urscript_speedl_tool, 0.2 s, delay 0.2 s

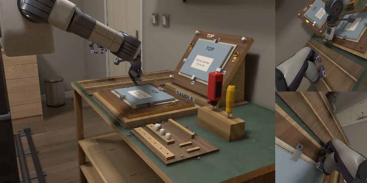R 2 437 1494, 37 93 -7, -35 21 91, 4, tips 18 33 106, 18 59 108, 7 45 64, -10 42 57, -22 41 52. L -215 290 1605, 0 100 0, -100 0 -3, 5, tips 18 -33 106, 18 -61 108, 6 -43 74, -10 -40 66, -22 -39 60. Base. Camera 493, 0 30 95, 100 0 0

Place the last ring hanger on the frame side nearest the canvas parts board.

speedl(in_tool([0.007, 0.003, 0.012, 0.03, -0.02, -0.09]), a=5) # right
rq_move(255) # right
set_thumb([0.000, 0.000, 0.000]) # right
set_index([0.000, 0.000, 0.000]) # right
set_middle([0.000, 0.000, 0.000]) # right
set_ring([0.000, 0.000, 0.000]) # right
set_little([0.000, 0.000, 0.000]) # right
speedl(in_tool([0.000, 0.000, 0.000, 0.00, 0.00, 0.00]), a=5) # left
rq_move(241) # left
set_thumb([0.000, 0.000, 0.000]) # left
set_index([0.000, 0.000, 0.000]) # left
set_middle([0.000, 0.000, 0.000]) # left
set_ring([0.000, 0.000, 0.000]) # left
set_little([0.000, 0.000, 0.000]) # left
set_base([0.000, 0.000, 0.00])
